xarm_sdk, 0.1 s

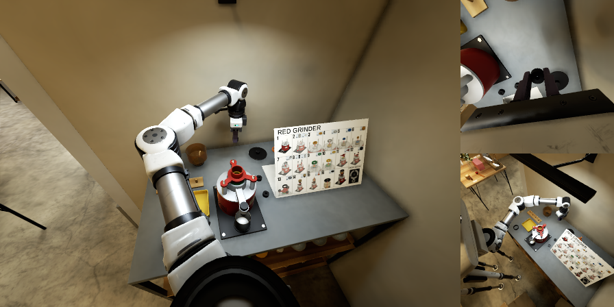R 852 22 161, 0 1 -100, 100 8 0, 25. Base. Head 4 44. Camera 252 5 632, 72 5 -69, 6 -100 0
arm.set_servo_cartesian([852.3, 21.8, 161.5, -179.8, -0.7, 94.3])
arm.set_gripper_position(193)
base.move(0.0, 0.0, 0.0)
head.move(3.7, 43.6)

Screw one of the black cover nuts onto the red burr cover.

arm.set_servo_cartesian([831.1, 21.7, 172.2, -179.8, -0.6, 115.3])
arm.set_gripper_position(123)
